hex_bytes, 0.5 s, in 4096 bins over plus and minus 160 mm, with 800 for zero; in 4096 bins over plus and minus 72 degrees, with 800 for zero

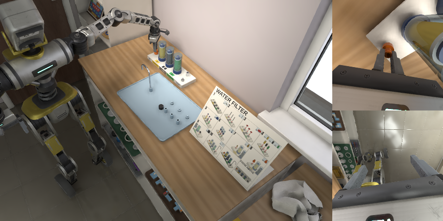R -608 814 582, 0 100 0, -67 0 -74, 110. L -74 1040 1524, 0 100 0, -25 0 -97, 16. Base. Camera 1111, 0 74 67, 100 0 0

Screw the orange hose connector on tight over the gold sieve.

8008008008008008000008117D880F8007FEDF6EE6800800800
